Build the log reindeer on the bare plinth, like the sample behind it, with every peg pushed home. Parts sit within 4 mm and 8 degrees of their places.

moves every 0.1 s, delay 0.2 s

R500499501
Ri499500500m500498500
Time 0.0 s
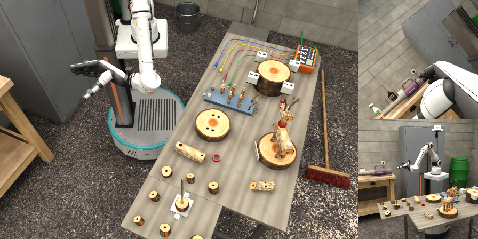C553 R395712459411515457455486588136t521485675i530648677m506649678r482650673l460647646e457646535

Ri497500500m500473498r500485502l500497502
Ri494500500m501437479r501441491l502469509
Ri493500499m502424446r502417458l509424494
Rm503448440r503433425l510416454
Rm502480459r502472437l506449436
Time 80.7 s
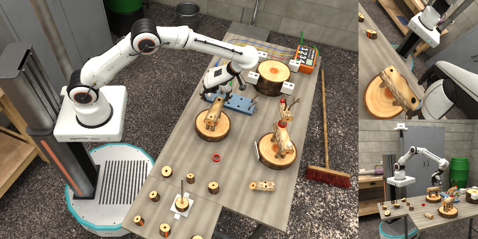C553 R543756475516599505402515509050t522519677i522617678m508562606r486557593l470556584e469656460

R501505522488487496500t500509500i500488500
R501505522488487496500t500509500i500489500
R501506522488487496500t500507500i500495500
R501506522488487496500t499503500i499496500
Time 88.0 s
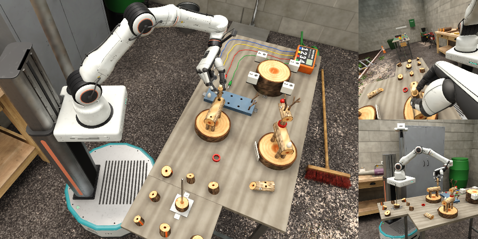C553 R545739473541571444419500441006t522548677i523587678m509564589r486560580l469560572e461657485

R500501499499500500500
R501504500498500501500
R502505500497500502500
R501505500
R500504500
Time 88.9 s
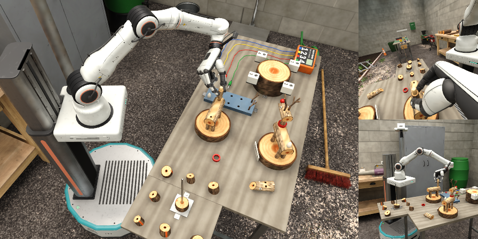C553 R546742474540570441419496441006t522548677i523587678m509564589r486560580l469560572e464661487

R499504499t504517495i502484495r499501499
R499504499
R499504499
R499505498
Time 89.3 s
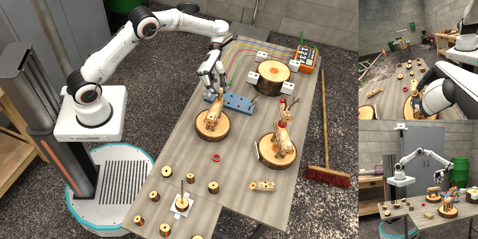C553 R546744474540570441419496441006t522548677i523587678m509564589r485561579l469560572e464662487

R499504498
R499502499
hold
hold
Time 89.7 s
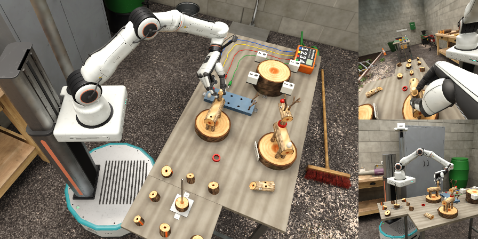C553 R546746474540570441419496441006t522548677i523587678m509564589r485561579l469560572e464663487

hold
Rt502510497i501491497
Rt500501500i500499500
Rt500499500i500501500
Rt500498500i500501500
Rt500498500i500502500
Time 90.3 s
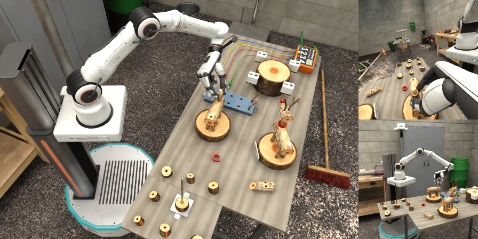C553 R546746474540570441419496441008t523547677i523588679m509564589r485561579l469560572e465663487

Rt500498500i500502500
Rt500492500i499507500m500500503r500499502l500499502
Rt499491499i499508499m500500506r500497509l501497507
Ri499505499m500496508r500499507l501498505
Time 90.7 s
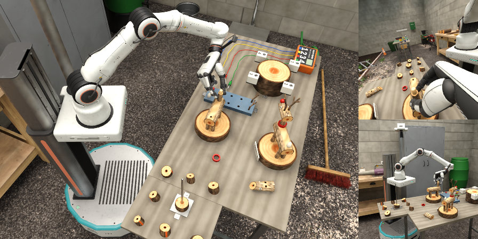C553 R546747474540570441419496441012t522544677i523591679m509564590r485561579l469560572e465663487

Rm500499509r500499504l501498507
Rm500501506r500500503l500500504
Rm500502505
Rr500500503l501500502
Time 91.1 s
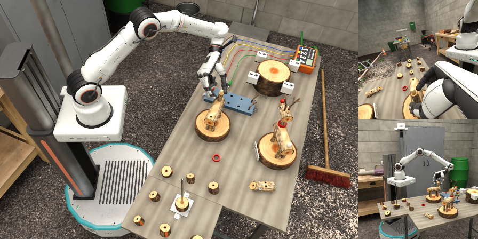C553 R546747474540570441419496441022t522536676i522597678m509561600r485558587l469556580e465663487

R498498499m499500503r500500503
R496495502r500500503l501499502
R492488508m500499502
R490485514r500499502
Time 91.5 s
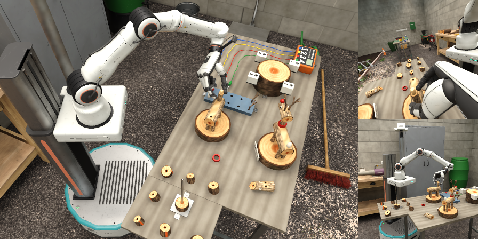C553 R546746474540570441419496441023t522536676i522597678m509562604r486558591l469556583e464662487

R490489517m500500501
R491502521501500500500
R491522528502500501500
R492537534503500501500
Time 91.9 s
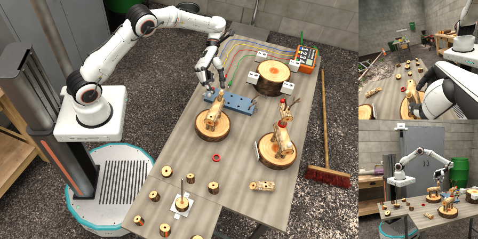C553 R542742481540571442419497441022t522536676i522597678m509562605r486557593l470556584e462661490

R492544537503500501500
R493543536504500501500
R493542535505500500500
R494539531504499500500
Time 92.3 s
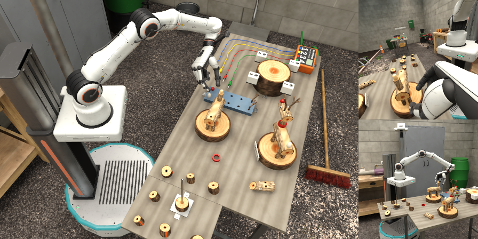C553 R539758496538573444419497442022t522536676i522597678m509562605r486557593l470556584e465675499

R495534523504499500500
R498528513
R500523504
R500516500
